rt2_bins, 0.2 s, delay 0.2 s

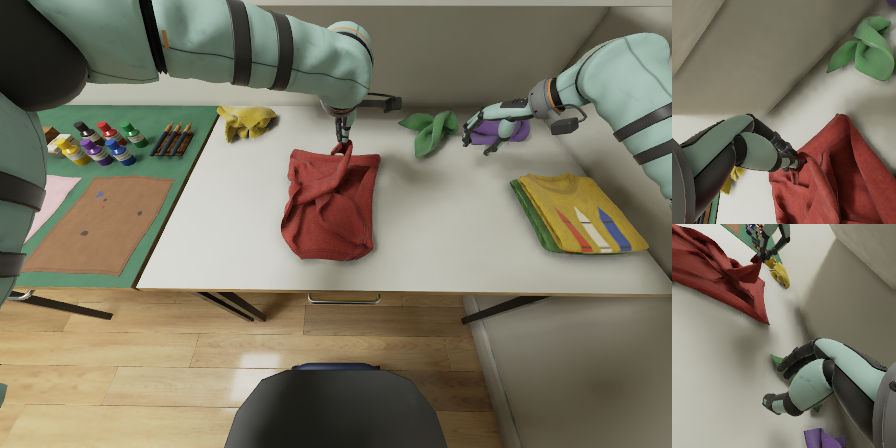R 635 -316 892, 0 0 -100, 69 72 0, 33, tips 13 16 104, 17 62 106, 3 62 105. L 642 -17 910, 0 0 -100, -100 -6 0, 0, tips 14 -34 106, 18 -44 106, 4 -34 101. Base. Head 0 41. Camera 221 -2 1222, 53 0 -85, 0 -100 0

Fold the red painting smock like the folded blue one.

0 128 128 128 128 128 128 151 128 128 128 128 128 128 128 128 128 128 150 136 128 128 128 255 128 128 128 128 128 128 128 128 128 128 128 128 128 128
